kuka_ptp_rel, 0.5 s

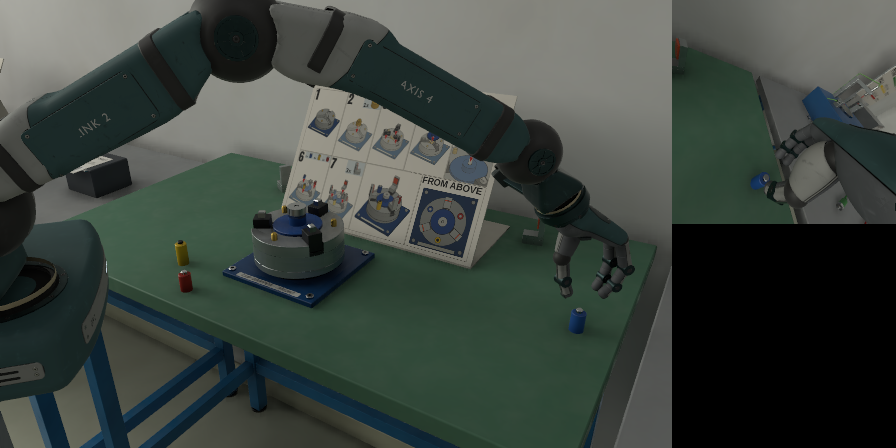R joints 7 54 67 22 0, 790 -71 71, 0 0 -100, 99 -12 0, 33, tips 15 23 124, 23 71 125, 6 71 126. Torso joints 626. Base. Camera 303 -649 505, 21 88 -43, 97 -25 -3

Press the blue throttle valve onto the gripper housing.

PTP_REL {A1 0.17, A2 1.90, A3 0.60, A4 -2.49, A5 -0.13}
GRIP(28.1)
SET_thumb({thumb_x -0.1, thumb_y 3.1, thumb_z 0.5})
SET_index({index_x -0.5, index_y -2.4, index_z 0.0})
SET_middle({middle_x 0.0, middle_y -2.9, middle_z 0.2})
